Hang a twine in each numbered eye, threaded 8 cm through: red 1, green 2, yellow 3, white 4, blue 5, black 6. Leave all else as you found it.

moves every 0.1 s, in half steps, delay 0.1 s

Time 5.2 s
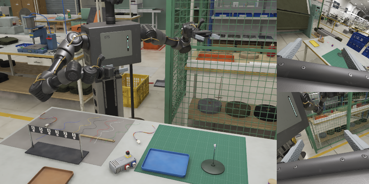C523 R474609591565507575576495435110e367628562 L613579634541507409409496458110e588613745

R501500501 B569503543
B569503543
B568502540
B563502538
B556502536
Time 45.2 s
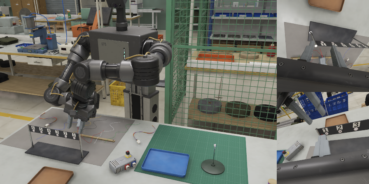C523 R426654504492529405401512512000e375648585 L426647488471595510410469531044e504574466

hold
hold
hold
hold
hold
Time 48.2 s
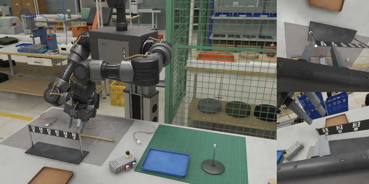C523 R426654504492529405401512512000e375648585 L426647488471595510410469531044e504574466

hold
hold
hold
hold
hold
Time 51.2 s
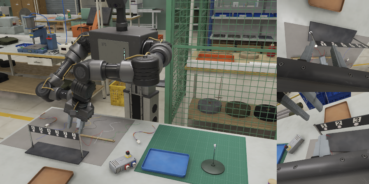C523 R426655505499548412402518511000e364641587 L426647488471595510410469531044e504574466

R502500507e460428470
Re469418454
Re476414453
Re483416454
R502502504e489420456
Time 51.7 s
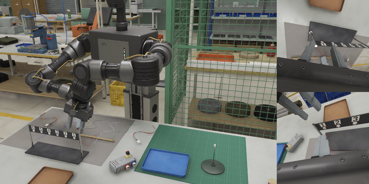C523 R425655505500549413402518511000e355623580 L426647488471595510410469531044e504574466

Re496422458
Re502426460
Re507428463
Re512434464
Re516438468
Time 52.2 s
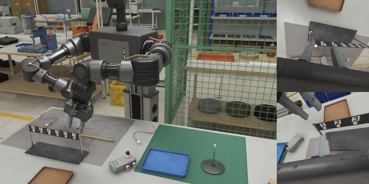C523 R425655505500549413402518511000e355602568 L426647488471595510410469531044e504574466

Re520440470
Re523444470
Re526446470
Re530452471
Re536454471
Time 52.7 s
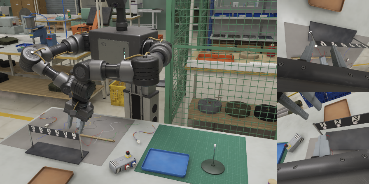C523 R426655505500549413402518510000e362585559 L426647488471595510410469531044e504574466

Re542454473
R502504504507498498500
R497508509518496492500e450544535
R489512512528496488500e435556549
R482512516532498489500e465516525
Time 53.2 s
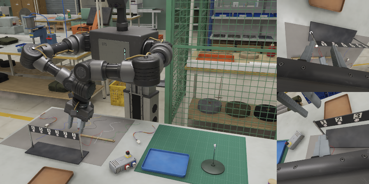C523 R426656506503556417403521510000e364580557 L426647488471595510410469531044e504574466

R482516522534502491500e493478504
R480520530534510493500
R470526538532518498500
R462528544533522501500
R456530547531524502500
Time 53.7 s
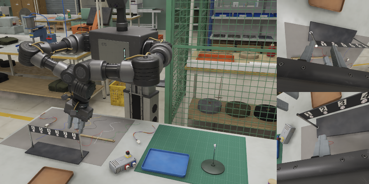C523 R420661513502576435406523524000e361577559 L426647488471595510410469531044e504574466

R452532545531526502500
R447538544533526503500
R442544541533526503500
R435548537531524502500e483506512
R434546532527522501500
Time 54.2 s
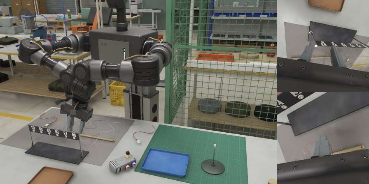C523 R407670524489591459413512548000e363574558 L426647488471595510410469531044e504574466

R440542526521518501500
R455532521517514500500
R468522514513510501500
R486518506
R503520500
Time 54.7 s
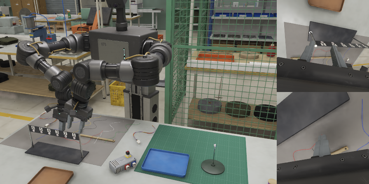C523 R395679529485596476420503561000e358577562 L426647488471595510410469531044e504574466

R514522497
R514522494500500500500
R514520494
R511516497
R507510498
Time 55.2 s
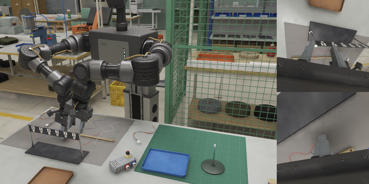C523 R398684529485596476421502561000e360582560 L426647488471595510410469531044e504574466

R503506500
hold
hold
hold
R500500500500500500520
hold
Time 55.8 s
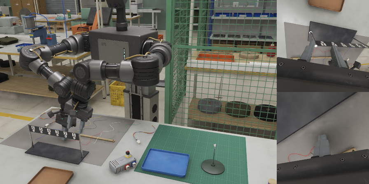C523 R398686528485596476421502561000e361583559 L426647488471595510410469531044e504574466

hold
hold
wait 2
R500496500500504500500
R500488503501510499500
R500480503501518499500
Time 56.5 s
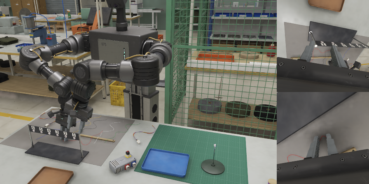C523 R398685528484596476421502561020e361583559 L426647488471595510410469531044e504574466

R502472504501524496500
R503470503501530496500
R502474504503536494500
R503480503503538494500
R503486500501538496500e511486491 Le499500501
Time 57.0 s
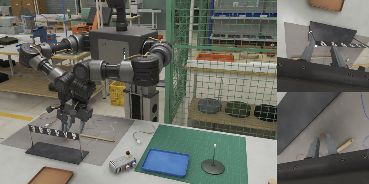C523 R399679529483597481437504577020e362579558 L426647488471595510410469531044e504574466

R503490497501538496500
R504492498503538494500
R504492498503538494500
R506492500503538494500
R504492498503538494500e507492496
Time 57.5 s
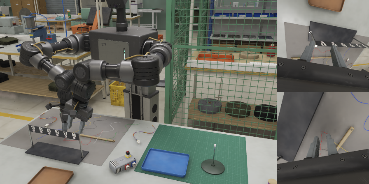C523 R399676529483598489466505594020e364577557 L426647488471595510410469531044e504574466

R506492500503538494500e514478491
R506492497501538496500e514476491
R506492497501538496500e507490496
R506494500503536494500
R504492498501536493500
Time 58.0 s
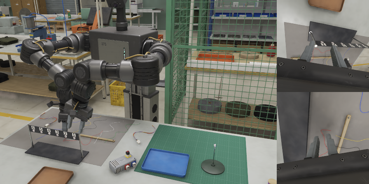C523 R401675529484599496499504600020e367574555 L426647488471595510410469531044e504574466

R504494498500534494500
R504494498501528496500
R504494498503522497500
R504496498501516499500
R503498500500510500500
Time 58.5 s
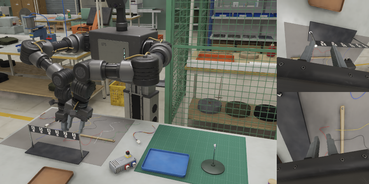C523 R402673528488599501526502597020e366575556 L426647488471595510410469531044e504574466

hold
hold
hold
R497506500500506497505
R497512500497514494500
R494520500496522493500
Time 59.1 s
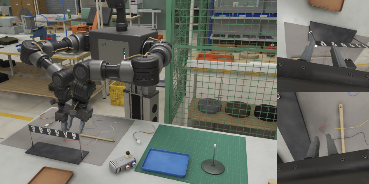C523 R402673528489599501531502595020e366575556 L426647488471595510410469531044e504574466

R492524500496526493500e479522513
R490528499495530490500e476524516
R490528499495530490500
R490528499495528490500 L500500500
R491524497494526492500
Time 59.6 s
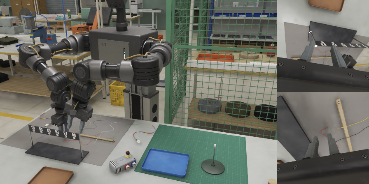C523 R400679528496600500552502585025e360581560 L426647488471595510410469531044e504574466

R493518499496522493500
R497514500496514496500
R500516500499508499500
R501520501
R500518500500500500500
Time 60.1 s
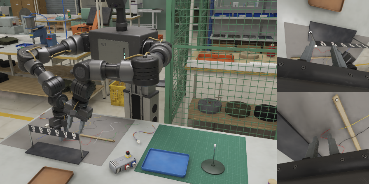C523 R399684528501600497565502576025e357586564 L426647488471595510410469531044e504574466

R500514500
R500508500
hold
hold
hold
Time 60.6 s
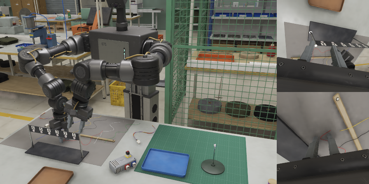C523 R399686527501600497565502576025e357588563 L426647488471595510410469531044e504574466

R500506500500500500497
R500504500500500500475
hold
hold
hold
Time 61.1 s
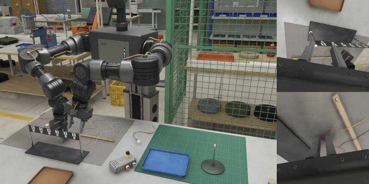C523 R399686528501600498565501576008e357588563 L426647488471595510410469531044e504574466

hold
hold
hold
hold
R496496499497496500500
R497488500496492502500
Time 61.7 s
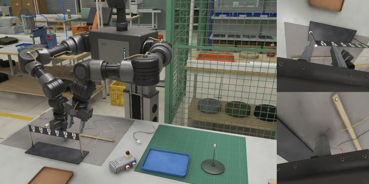C523 R399686528501600498565501576000e357588563 L426647488471595510410469531044e504574466

R500474503494488503500
R503462506496482504500
R503456506495476506500
R506460505493470504500e499460499
R507468501493468504500
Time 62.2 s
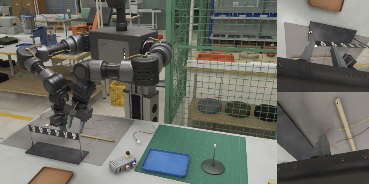C523 R399680528499600494555506583000e356583564 L426647488471595510410469531044e504574466

R507474501493466504500
R510478501492466506500
R510478501492464506500
R510480501492466506500
R510480501492466506500
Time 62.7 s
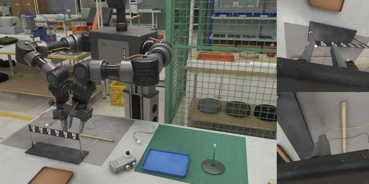C523 R401673529497599486528514595000e356576564 L426647488471595510410469531044e504574466

R510478501492466506500
R510478501492464506500
R510478501493464504500
R510480501493466504500
R508480500493470504500
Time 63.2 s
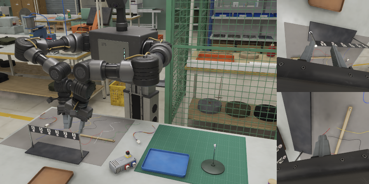C523 R404668529498598478497522598000e355572565 L426647488471595510410469531044e504574466

R508484500495474506500
R507488501496480504500e504482498
R506492500497486503500e499488501
R503494500497492500500e497496503
hold
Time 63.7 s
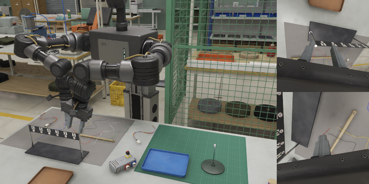C523 R405664529499596474476525594000e355569565 L426647488471595510410469531044e504574466

hold
hold
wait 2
R504500498497494503500
R507498496494488503500
R513496493492482503500
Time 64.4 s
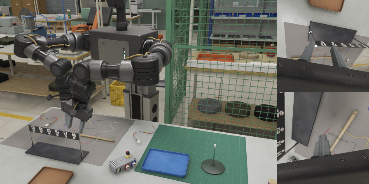C523 R406664529500596472474527593000e355569566 L426647488471595510410469531044e504574466

R514496491489476503500
R518496490486472503500
R519494488485468505500
R521494490485468505500
R522494488485466505500
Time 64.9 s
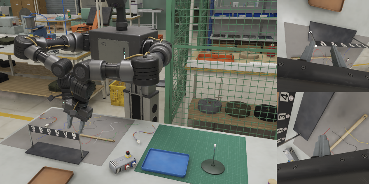C523 R410663526503593463454534582000e354570566 L426647488471595510410469531044e504574466

R522494488483466503500
R522494488482466505500
R521494490482468505500e486516515
R522494488485468505500
R522494485485466505500
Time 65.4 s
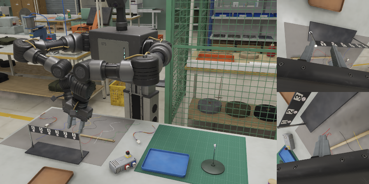C523 R415661524512587452431542559000e351575569 L426647488471595510410469531044e504574466

R524496484485466505500
R522496482483466503500
R524496481483466503500
R523498478482466505500
R525500477482466505500
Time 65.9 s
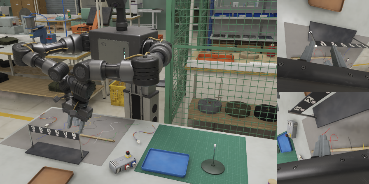C523 R421660519524581446416545531000e347582573 L426647488471595510410469531044e504574466

R526500475482466505500
R526500475485466505500
R525500474485466505500
R525498474483466503500
R523500475483466503500e501514501
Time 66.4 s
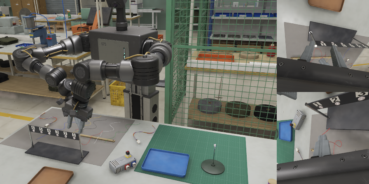C523 R427660513536574444410543498000e346590576 L426647488471595510410469531044e504574466

R523500475482466505500e506514497
R522500480485470505500
R519500482487474505500
R512500481490480502500
R505504480490484502500
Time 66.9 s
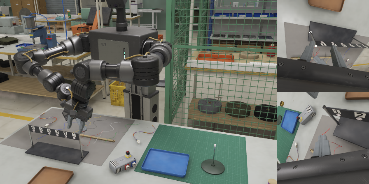C523 R433660507549569446413537469000e347593575 L426647488471595510410469531044e504574466

R499504480493488502500
R497504483496492502500
R497502489
R500502497500498500500
hold
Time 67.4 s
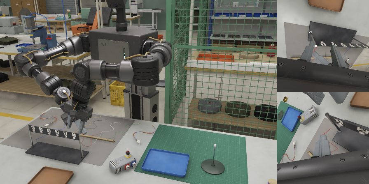C523 R433661503553567448416534458000e348594574 L426647488471595510410469531044e504574466

hold
R494500497
R489500495
R484502493
R486502495
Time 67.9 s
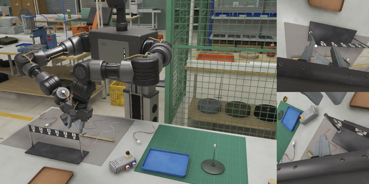C523 R432661502553567448416534458000e348594574 L426647488471595510410469531044e504574466

R486502495
R486502495
R489502495
R494500495
hold
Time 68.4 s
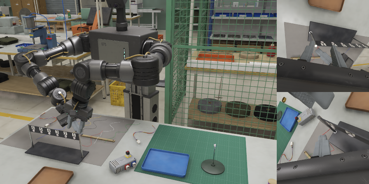C523 R429662501553567448416534458000e347594576 L426647488471595510410469531044e504574466

R497498497
R497500497
R496500496
R496500496
R496498496500502500500
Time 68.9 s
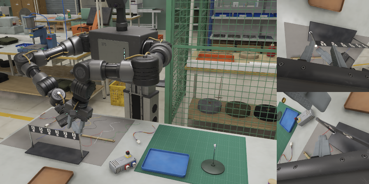C523 R428662500553567448416534458000e347594576 L426647488471595510410469531044e504574466

R497498494500508500500
R498498493500516500500
R501500493500524500500
R501500493500528500500
R501500493500528500500
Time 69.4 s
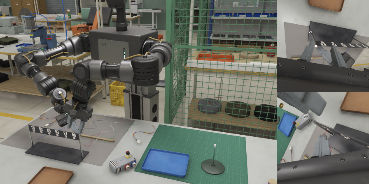C523 R427662498548567443412534466000e347595575 L426647488471595510410469531044e504574466

R500500492500524500500
R501500496500514500500e505496491
R499500499500506500500
hold
hold
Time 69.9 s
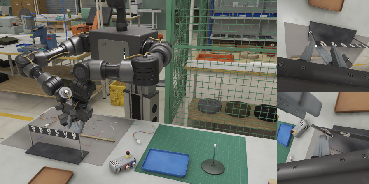C523 R427662497538567436408535481000e349596573 L426647488471595510410469531044e504574466

R501500501
R500500500500504500500
R499500499503512500500
R496500499504520498500
R494500497506522497500
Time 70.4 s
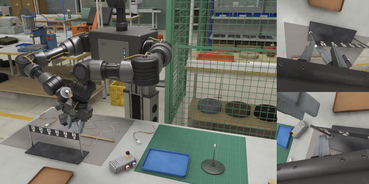C523 R427662497535567435407535487000e349596573 L426647488471595510410469531044e504574466

R493500499507522498500 L499504501500500500488
R494500497507522498500 L496510502
R494500497506522497500 L494518503
R494500497506522497500 L492524503
R494498497504518498500 L490530505
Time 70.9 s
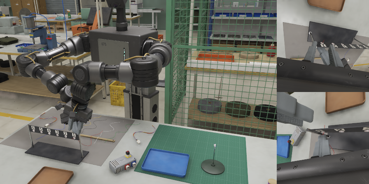C523 R425662496524570433408537507000e352595570 L425649488471595510410469531032e503575466

L486534506
L486536506
L486534506
L490530505
L492524503
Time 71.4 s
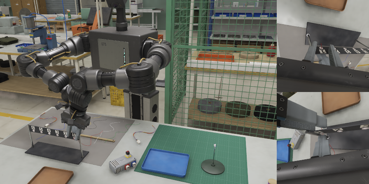C523 R424662496520571432408538513000e354594568 L422658490471595510410469531032e500581467

L493520502
L494514503
L496508502
hold
hold
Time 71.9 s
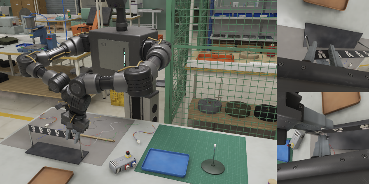C523 R424662496520571432408538513000e354594568 L420662490471595510410469531032e498584468

hold
L501500501500500500468
hold
L500500500
hold
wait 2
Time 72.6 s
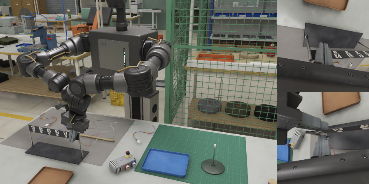C523 R424662496520571432408538513000e354594568 L420662490471595510410469531000e498584468

R500500500500500500512
hold
hold
hold
hold
hold
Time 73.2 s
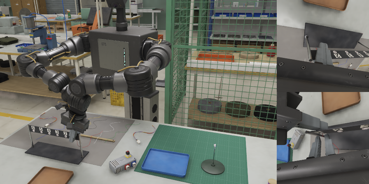C523 R424662496520571432408538513012e354594568 L420662490471595510410469531000e498584468

R500498506500500500508 L498500496499500501500
R500492517 L497500486497498503500
R501486528 L492500473492496506500
R503478541 L488500461487494507500
R506476549503502500500 L484502450483492512500
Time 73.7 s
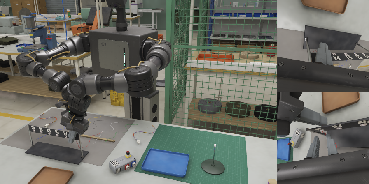C523 R425660499520571432408538513020e353593568 L419662487469595507410468531000e499584467

R510478553507504501500 L481504435479490513500
R521490548516506501500e529452464 L481508433476490516500
R535508539524508501500e556446443 L483510440472488518500e514510497
R543520533533512501500 L487514449471486519500
R546526527537514502500 L488516461469486521500
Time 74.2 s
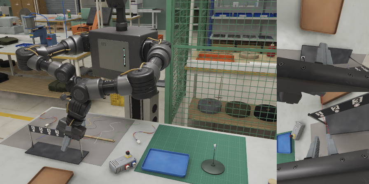C523 R428657511518577438409536519020e356584563 L415663473458590488412463530000e502586467

R546526527537516502500 L491516469472486518500
R546526527535516503500 L492512479476488516500
R545524528535516503500 L494510483482492513500
R547524528537514502500 L498508490486494509500
R547524528537514502500 L498504493492496506500
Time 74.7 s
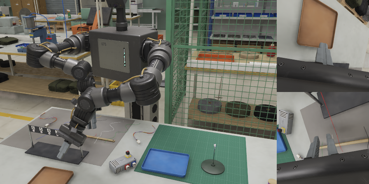C523 R440664518510592463412526541020e377577549 L413667465449578464414457529000e504592467

R547524528535514500500
R545522528535514500500 L500500500499500501520
R543520527533514501500
R539516523527512501500
R533514520524510501500e545504485 L500500500
